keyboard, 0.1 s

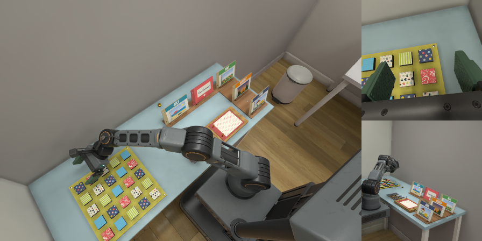R -353 790 209, -63 55 -54, -65 -1 76, 94. Base. Camera 920, 4 86 50, 100 -5 0

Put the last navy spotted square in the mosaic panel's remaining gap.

> d1 r1
